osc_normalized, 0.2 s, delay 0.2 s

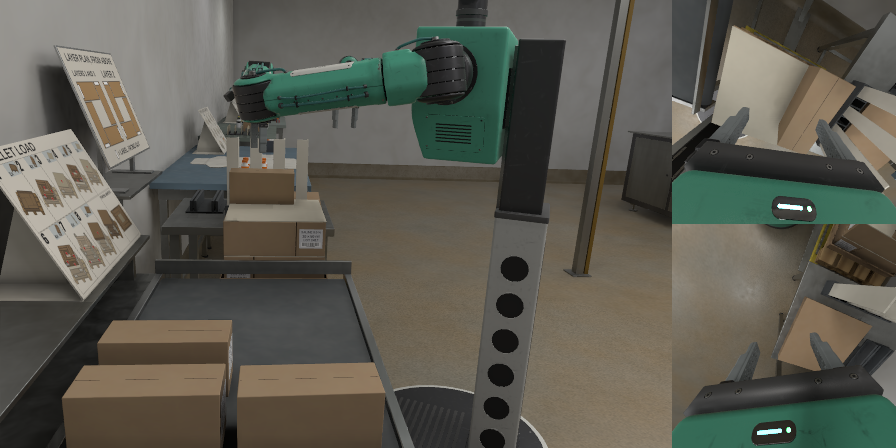R 550 -483 1113, 2 0 -100, 53 85 1, 75. L 644 -8 1070, 1 0 -100, 67 -74 1, 99. Base. Camera -154 1406 1267, 34 -90 -26, -93 -37 4

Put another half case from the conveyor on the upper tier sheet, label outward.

[0.000, -0.003, -0.001, 0.000, 0.000, 0.000, -0.36, -0.124, 0.345, -0.074, 0.005, -0.005, 0.326, -0.81, 0.000, 0.000, 0.000]
